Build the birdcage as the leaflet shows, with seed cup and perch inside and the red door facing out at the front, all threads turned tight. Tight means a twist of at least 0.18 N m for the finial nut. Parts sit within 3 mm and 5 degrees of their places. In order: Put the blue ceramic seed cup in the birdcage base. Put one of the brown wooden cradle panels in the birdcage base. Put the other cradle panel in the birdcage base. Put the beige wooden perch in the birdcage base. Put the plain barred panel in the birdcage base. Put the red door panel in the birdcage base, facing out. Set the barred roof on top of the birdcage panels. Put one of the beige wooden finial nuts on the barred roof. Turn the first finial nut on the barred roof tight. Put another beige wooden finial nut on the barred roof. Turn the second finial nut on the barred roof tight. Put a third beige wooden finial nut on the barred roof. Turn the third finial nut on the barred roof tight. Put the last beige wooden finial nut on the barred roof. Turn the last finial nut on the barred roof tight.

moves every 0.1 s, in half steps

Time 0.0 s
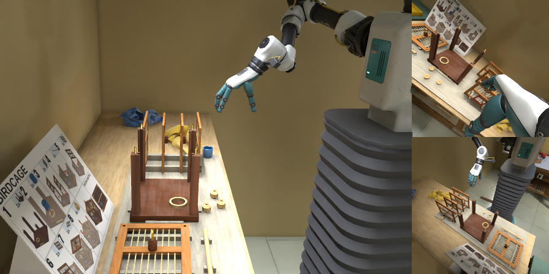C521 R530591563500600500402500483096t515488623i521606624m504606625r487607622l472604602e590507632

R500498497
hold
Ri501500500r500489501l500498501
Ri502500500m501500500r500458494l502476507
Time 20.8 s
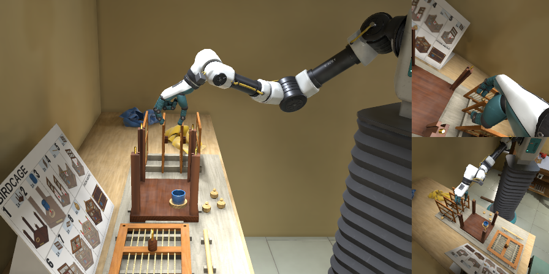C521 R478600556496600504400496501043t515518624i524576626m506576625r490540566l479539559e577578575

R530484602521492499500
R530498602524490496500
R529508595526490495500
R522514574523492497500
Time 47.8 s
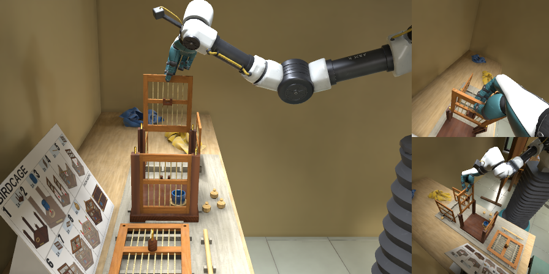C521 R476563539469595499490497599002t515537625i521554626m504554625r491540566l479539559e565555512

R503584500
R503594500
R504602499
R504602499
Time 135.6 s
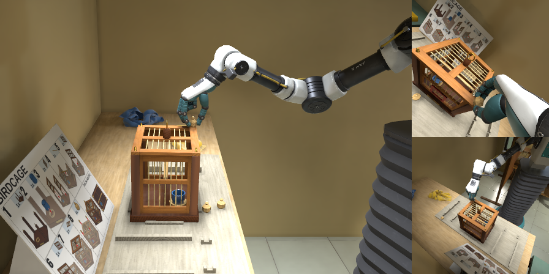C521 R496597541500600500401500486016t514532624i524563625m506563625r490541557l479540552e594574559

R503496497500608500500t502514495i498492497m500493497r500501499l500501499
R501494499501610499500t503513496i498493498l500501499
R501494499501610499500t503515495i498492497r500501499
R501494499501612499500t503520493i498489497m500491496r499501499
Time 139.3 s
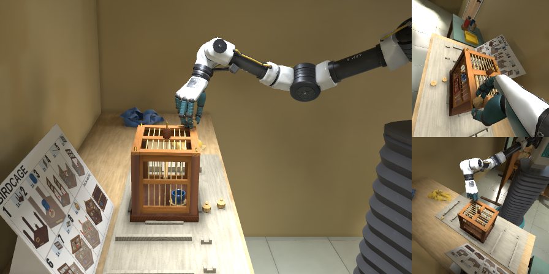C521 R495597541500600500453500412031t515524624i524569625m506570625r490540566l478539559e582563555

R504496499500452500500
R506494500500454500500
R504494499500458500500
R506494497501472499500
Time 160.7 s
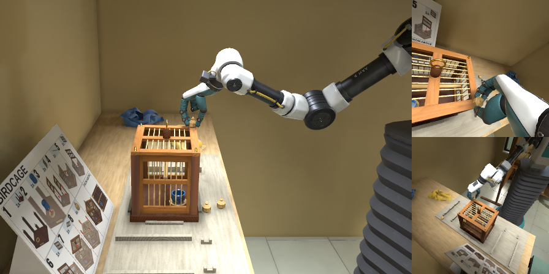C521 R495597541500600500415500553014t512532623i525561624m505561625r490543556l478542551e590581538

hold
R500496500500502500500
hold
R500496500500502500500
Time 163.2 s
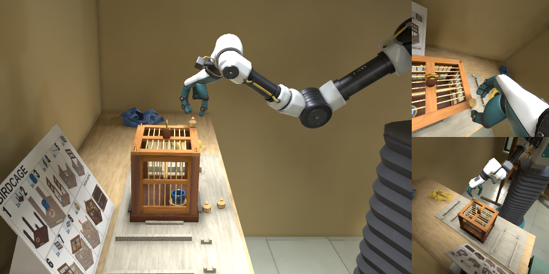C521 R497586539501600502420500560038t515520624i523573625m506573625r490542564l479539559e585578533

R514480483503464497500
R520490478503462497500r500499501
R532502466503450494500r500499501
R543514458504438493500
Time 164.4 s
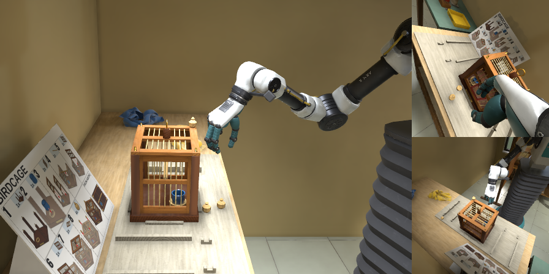C521 R520610518503599512422510439037t515520624i523573625m506573625r490540566l479539559e606587555

R516594468492428497500
R503598472489428497500
R493598476489428497500
R489596480487430498500
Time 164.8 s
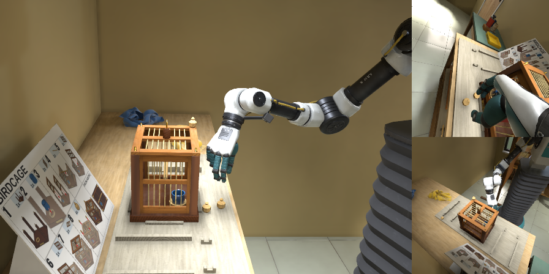C521 R521629512501600506461506408037t515520624i523573625m506573625r490540566l479539559e604588550

R493578484489442500500
R497552489491458503500
R501526493496476501500
hold
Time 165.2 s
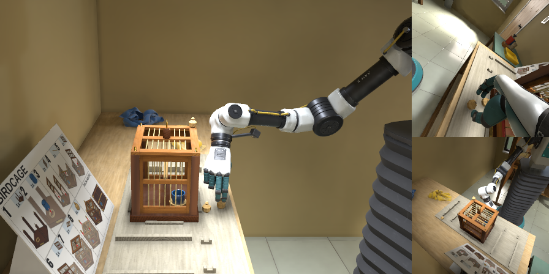C521 R520642509500600500492500400037t515520624i523573625m506573625r490540566l479539559e597587541

R503496500
hold
hold
R503514500
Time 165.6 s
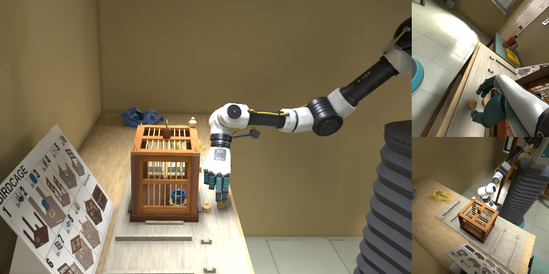C521 R520642509500600500493500400037t515520624i523573625m506573625r490540566l479539559e597587541

R503530500501500501500
R504536499
R503530500
R503518500
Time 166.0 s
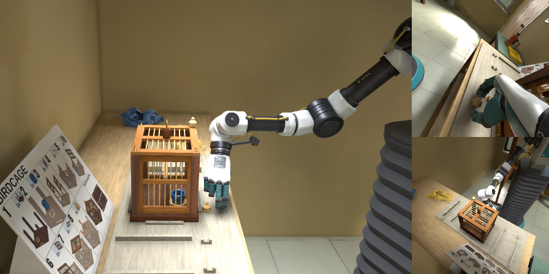C521 R520649509500600500493500400037t515520624i523573625m506573625r490540566l479539559e597587538

hold
hold
hold
hold
Rt500505500i500496500m500495500
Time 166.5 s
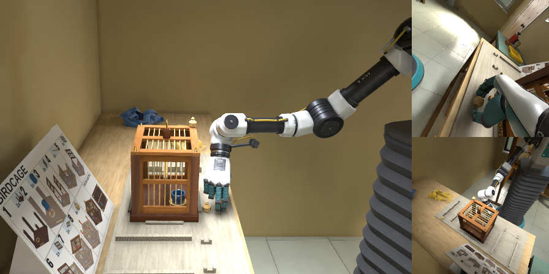C521 R520650510500600500493500400037t515521624i523572625m506573625r490540566l479539559e597587538

Rt500510500
Ri500495500m500495500
Rt500503500i500495500m500495500
Rt500502500i500495500m500495500
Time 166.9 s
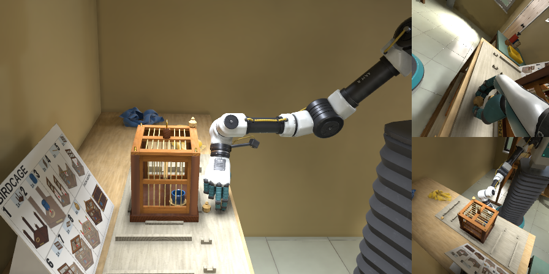C521 R520650510500600500493500400022t515529624i523566625m506566626r490540566l479539559e597587538

Rt500501500i500499500m500498499
Rt501508498i500498499m500497498r500500499l500501499
Rt501515496i499495498m500494497r500500497l501500497
R503494497t501515495i499493498m500493497l501500497
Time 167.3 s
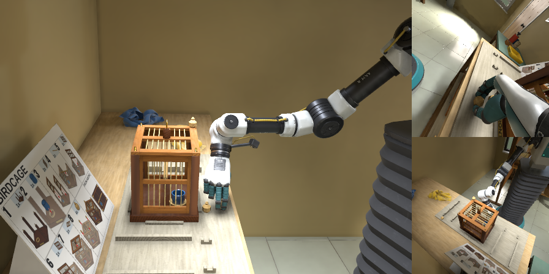C521 R520650510500600500493500400018t516531624i523565625m506565625r490540564l479539557e597587538

R503482497t501514496i499493498m500492497r500500497l501500497
R504470499r500500497l500500497
R503466500
R503472500r500500497l500500498
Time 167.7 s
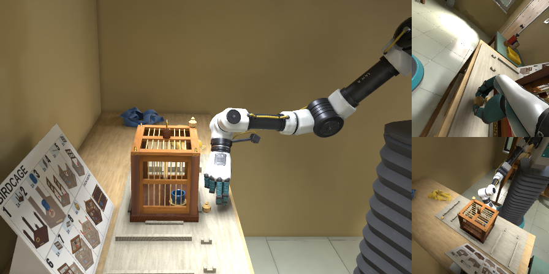C521 R520645509499600500493500400018t516532624i523564625m507565625r490540560l479539554e597587540

R503482500
Rr500501497l500501498
hold
R501496499
Rt500514496r499501499l500501499
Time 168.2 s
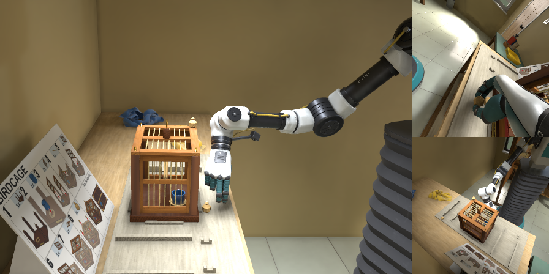C521 R520644510500600500493500400018t516532624i523564625m507565625r490541557l479540552e597587541

hold
R503492497
R506474492500496500500r500501499l500501499
R510450485500494500500
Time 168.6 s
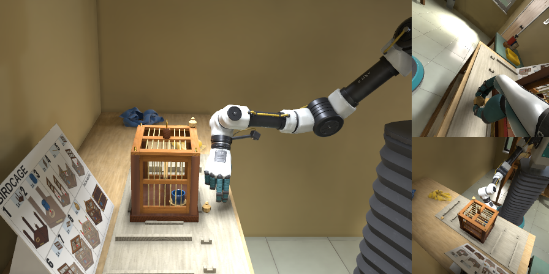C521 R520642509500600500493500400018t515532624i523564625m507565625r490542557l478541551e597587541

R510422476500490500500
R512404469500486500500
R507394468500484500500
R505394468500486500500
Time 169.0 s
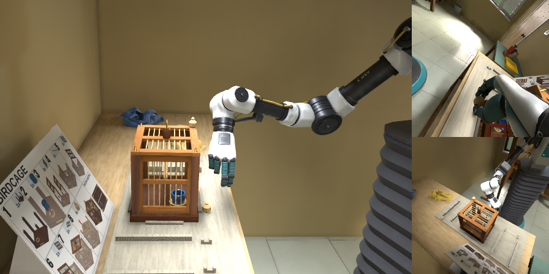C521 R522625504499600500502500400018t515532624i523564625m507565625r490542556l478542551e596586541

R493394467500490500500
R483398466500492500500
R466404466
R454412467
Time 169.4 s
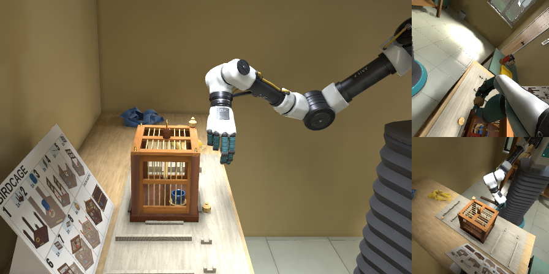C521 R518605497499600500508500400018t515532624i523564625m507565625r490542556l478542551e588580535

R444420468499498499500
R442434470499496499500
R452452480500494500500
R465472490501492501500
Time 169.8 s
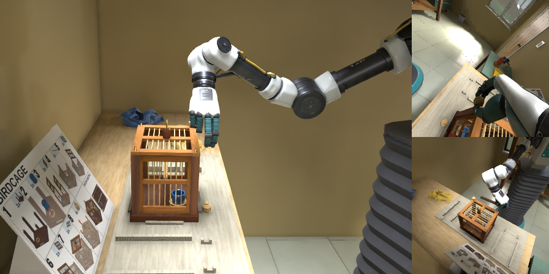C521 R507592492500600500510500401018t515532624i523564625m507565625r490542556l478542551e576567523

R469488497501484501500
R469496500501478501500
R476506498501478501500
R487516498501486501500
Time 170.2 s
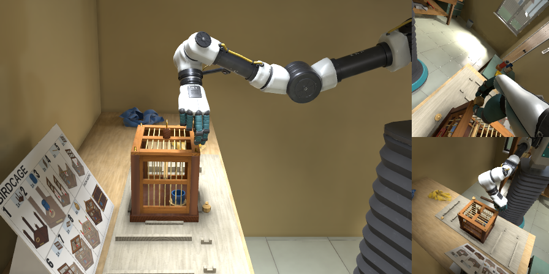C521 R500592491500600500523500403018t515532624i523564625m507565625r490542556l478542551e569554516

R496514499
R501504499500498500500
hold
hold
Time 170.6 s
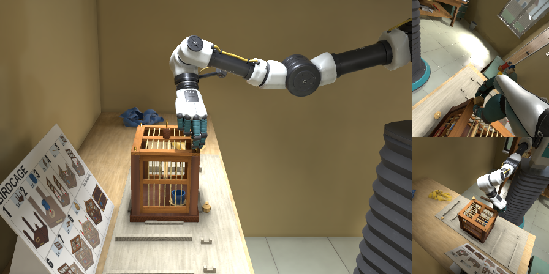C521 R499595491500600500526500403018t515532624i523564625m507565625r490542556l478542551e568550515

R504494499500500503500
hold
R506496500
hold
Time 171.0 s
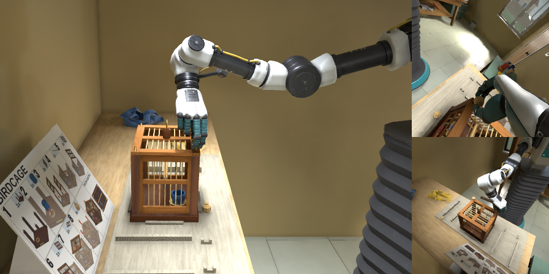C521 R499594491499600500526500404018t515532624i523564625m507565625r490542556l478542551e568551515

hold
R507498499
R507500499
R507502499
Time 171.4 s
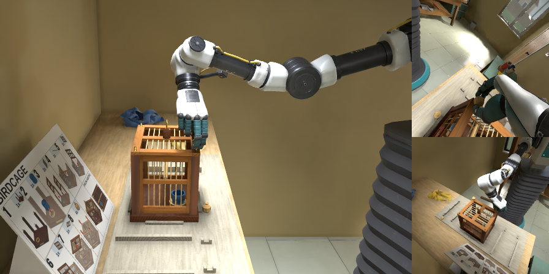C521 R499595491499600500526500403018t515532624i523564625m507565625r490542556l478542551e569553515

R506502500
hold
hold
hold
